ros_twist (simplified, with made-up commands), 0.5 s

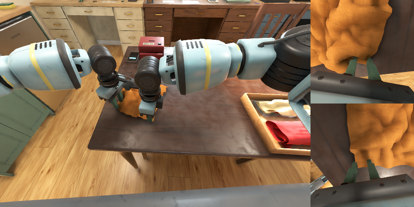R 479 1 17, 0 1 -100, 97 -24 0, 28. L 552 143 17, 0 1 -100, -89 46 0, 28. Base. Head -3 52. Camera 225 -4 422, 61 -3 -79, -5 -100 0

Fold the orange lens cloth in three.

right_twist: {linear: {x: 0.000, y: 0.001, z: -0.016}, angular: {x: 0.00, y: 0.00, z: 0.00}}
right_gripper: {position: 0.028}
left_twist: {linear: {x: 0.000, y: 0.000, z: -0.015}, angular: {x: 0.00, y: 0.01, z: 0.00}}
left_gripper: {position: 0.028}
cmd_vel: {linear: {x: 0.000, y: 0.000}, angular: {z: 0.000}}
head: {pan: 0.00, tilt: 0.00}
